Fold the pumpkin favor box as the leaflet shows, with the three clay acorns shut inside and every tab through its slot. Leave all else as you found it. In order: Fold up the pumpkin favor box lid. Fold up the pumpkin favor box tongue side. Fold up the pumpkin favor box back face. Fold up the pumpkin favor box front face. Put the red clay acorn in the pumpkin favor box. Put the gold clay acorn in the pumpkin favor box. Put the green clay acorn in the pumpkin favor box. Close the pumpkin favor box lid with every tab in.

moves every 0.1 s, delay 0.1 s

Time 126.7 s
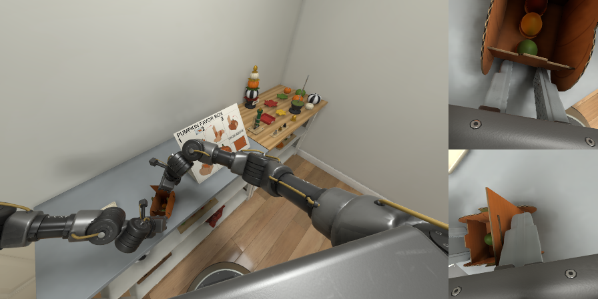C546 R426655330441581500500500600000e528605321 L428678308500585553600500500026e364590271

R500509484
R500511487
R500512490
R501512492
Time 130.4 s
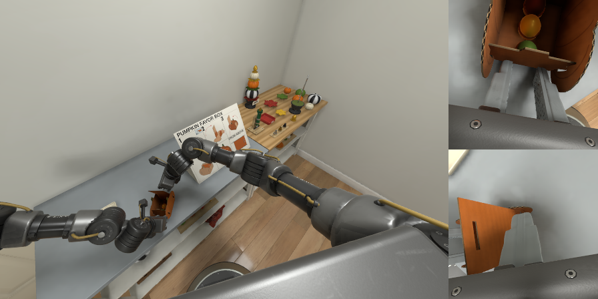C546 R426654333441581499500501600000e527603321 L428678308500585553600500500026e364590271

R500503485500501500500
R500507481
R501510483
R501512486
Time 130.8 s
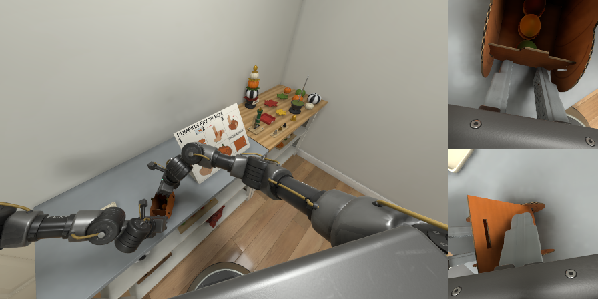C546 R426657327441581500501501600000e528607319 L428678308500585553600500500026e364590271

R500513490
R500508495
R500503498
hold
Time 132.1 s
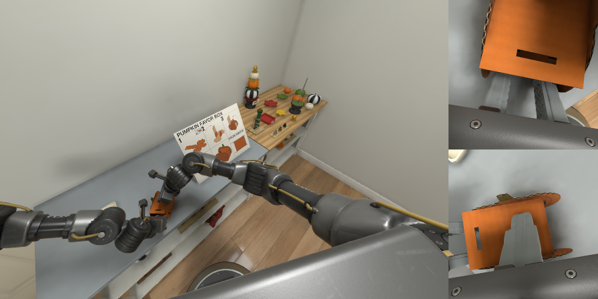C546 R426662324441581500501501600000e528611317 L428678308500585553600500500026e364590271

R500501507
R500503506
R500505503
R501506501
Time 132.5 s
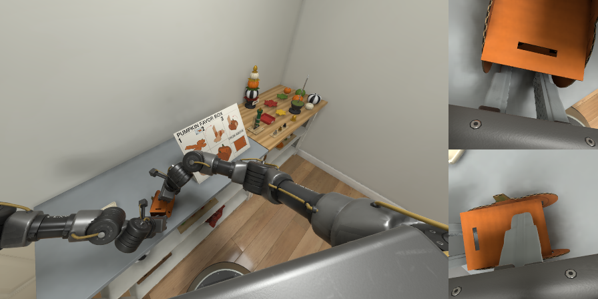C546 R425663326441580500500501600000e528610317 L428678308500585553600500500026e364590271

R501507500
hold
R500501501
hold
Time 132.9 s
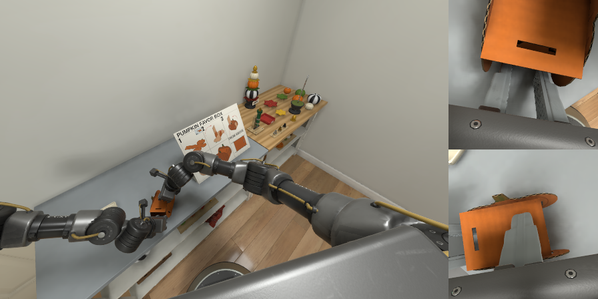C546 R425663326440580500501501600000e528610317 L428678309500585553600500500026e364590271

hold
hold
R500501500
hold
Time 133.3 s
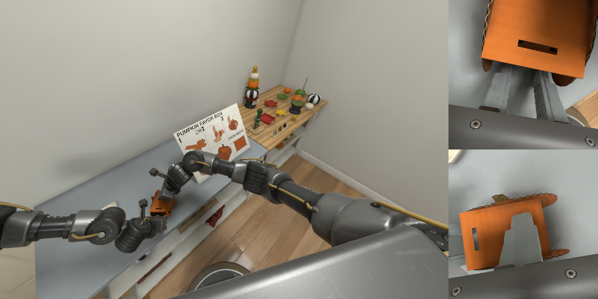C546 R425663326441581500501501600000e528610317 L428678308500585553600500500026e364590271

hold
R501501500
R501502498
R501502496
R501502494
R500502494
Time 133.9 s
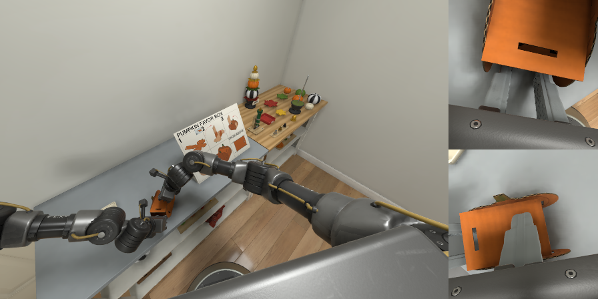C546 R426663325441580500501501600000e529610317 L428678308500585553600500500026e364590271

R500502494
R500504495
R500507496
R500508497
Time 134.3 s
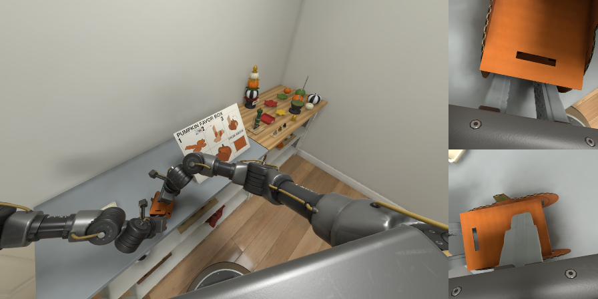C546 R425663324440580501501500600000e529611317 L428678308500585553600500500026e364590271

R500500500500500500500 L500500500
hold
hold
hold
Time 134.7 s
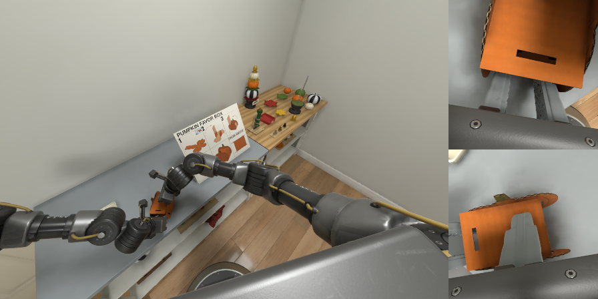C546 R426662324440580501501500600000e529611317 L428678308500585553600500500026e364590271

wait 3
R500501500
hold
R500501502
R500502505
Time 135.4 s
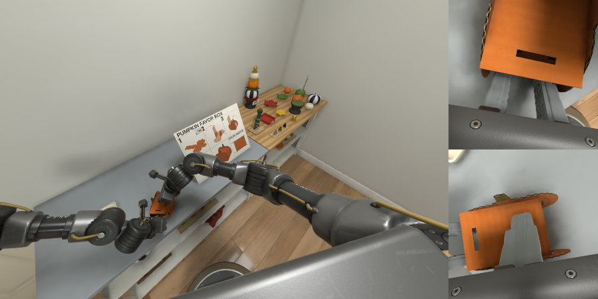C546 R426663324440580501501500600000e529611317 L428678308500585553600500500026e364590271

R500502507
R500502507
R500502506
R500503503
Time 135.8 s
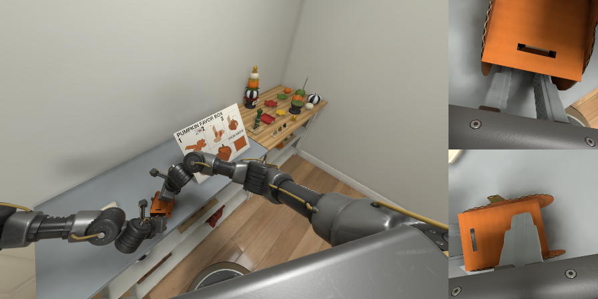C546 R426663326440580501501500600000e529610317 L428678308500585553600500500026e364590271

R500504501
R501504500
hold
hold
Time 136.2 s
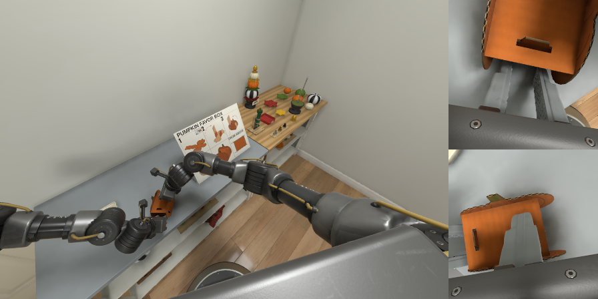C546 R425663327440580501501500600000e528610318 L428678308500585553600500500026e364590271

R501493500 L499490495
R502481500500500499515 L498479489500500500504
R508468500 L492471487
R518464499500500500538 L484468489500500500514
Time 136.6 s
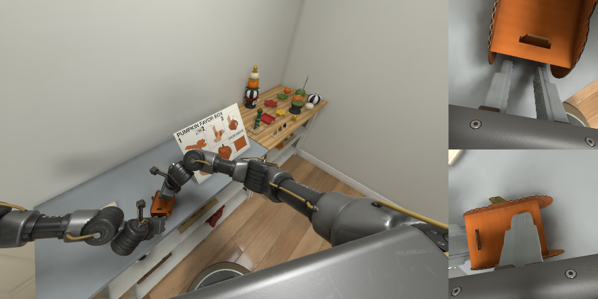C546 R426658327441580501501500600005e530607320 L427672305501585553600500499030e362586270

R527463500 L472469495
R533464501500500500530 L462472500500500501510
R537467500e532476523 L457473501
R537472499499500500514e536466527 L457473501500500500511
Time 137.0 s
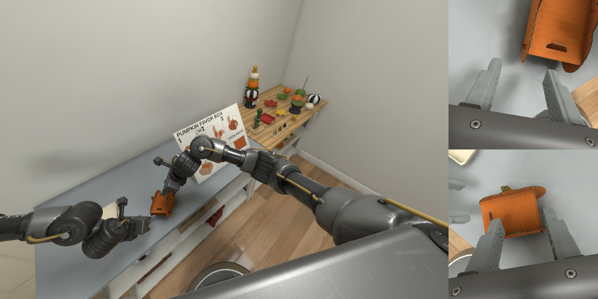C546 R438643327440580501502499600056e541601327 L414660303500585553600500499051e350573257

R531479499e530468522 L459473502
R524485500e522476515 L461475502500500500505
R513492500e512486508 L468480502
R504497500500499499500 L477486502
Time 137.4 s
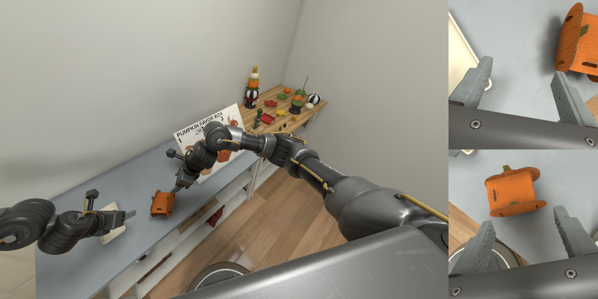C546 R450634327440580501502500600066e551591334 L397648304500585553600500499067e342563240

L488493501
L496498500
hold
hold
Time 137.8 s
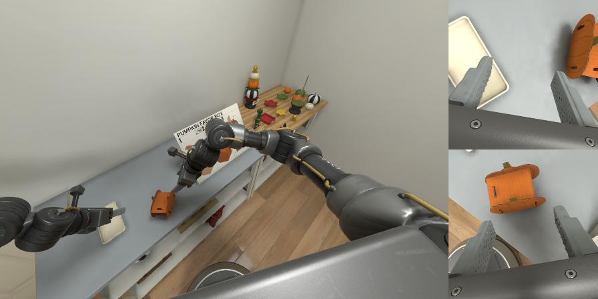C546 R451634327441580501501500600066e551590335 L393646304501585553600500499067e341562236

hold
hold
hold
hold
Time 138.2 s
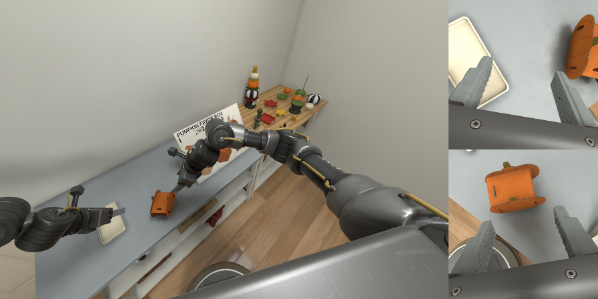C546 R450634327441580501501500600066e551590334 L393646304500585553600500499067e341562236

hold
hold
hold
hold
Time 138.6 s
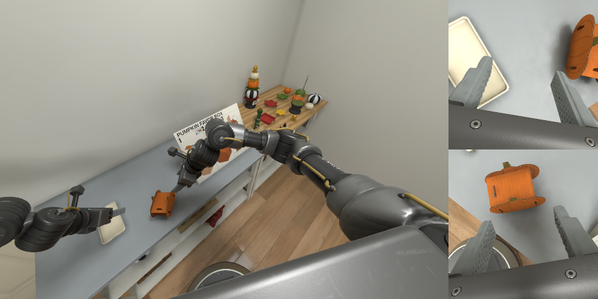C546 R450634327441580501501500600066e550590334 L393646304500585553600500499067e341562236

hold
hold
hold
hold
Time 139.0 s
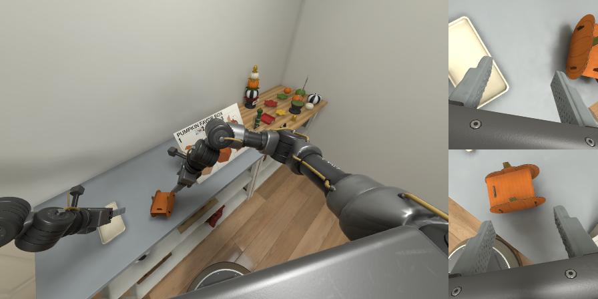C546 R450634327441580501501500600066e551590334 L393646304500585553600500499067e341562236

done
